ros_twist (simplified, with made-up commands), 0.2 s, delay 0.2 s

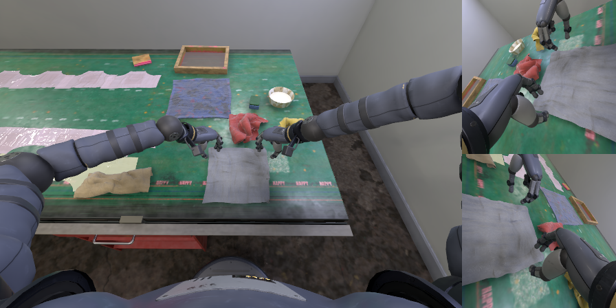R 541 -135 917, -1 6 -100, 66 75 4, 39, tips 15 20 124, 24 74 126, 6 74 125, -10 40 66, -22 39 60. L 540 74 918, -1 -6 -100, -66 75 -4, 38, tips 15 -20 124, 24 -73 125, 6 -74 125, -10 -40 66, -22 -39 60. Base. Head 0 55. Camera 122 0 1500, 57 0 -82, 0 -100 0

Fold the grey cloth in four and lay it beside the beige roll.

right_twist: {linear: {x: -0.045, y: 0.003, z: -0.001}, angular: {x: 0.04, y: 0.01, z: -0.62}}
right_gripper: {position: 0.039}
right_thumb: {thumb_x: 0.000, thumb_y: 0.000, thumb_z: 0.000}
right_index: {index_x: 0.000, index_y: 0.000, index_z: 0.000}
right_middle: {middle_x: 0.000, middle_y: 0.000, middle_z: 0.000}
right_ring: {ring_x: 0.000, ring_y: 0.000, ring_z: 0.000}
right_little: {little_x: 0.000, little_y: 0.000, little_z: 0.000}
left_twist: {linear: {x: -0.046, y: -0.003, z: -0.001}, angular: {x: 0.00, y: 0.04, z: 0.63}}
left_gripper: {position: 0.038}
left_thumb: {thumb_x: 0.000, thumb_y: 0.000, thumb_z: 0.000}
left_index: {index_x: 0.000, index_y: 0.000, index_z: 0.000}
left_middle: {middle_x: 0.000, middle_y: 0.000, middle_z: 0.000}
left_ring: {ring_x: 0.000, ring_y: 0.000, ring_z: 0.000}
left_little: {little_x: 0.000, little_y: 0.000, little_z: 0.000}
cmd_vel: {linear: {x: 0.000, y: 0.000}, angular: {z: 0.00}}
head: {pan: 0.00, tilt: 0.00}
